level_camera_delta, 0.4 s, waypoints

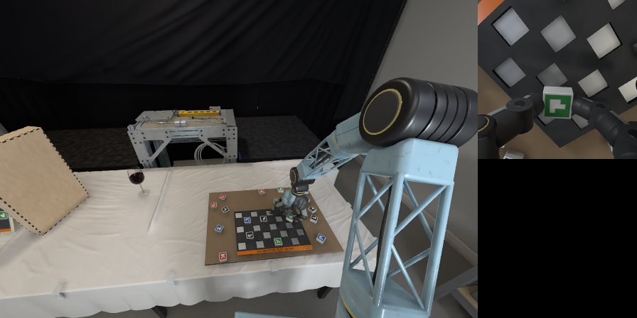R 271 761 560, 0 100 0, -83 0 56, 28, tips 0 -26 175, 30 96 176, 0 25 178, -30 97 176. Base. Head 5 35. Camera 1583, 0 58 82, 100 0 0

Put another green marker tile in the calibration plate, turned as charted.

R540504452500432501486t500516495i500500500m500473489r500499500 B500500500
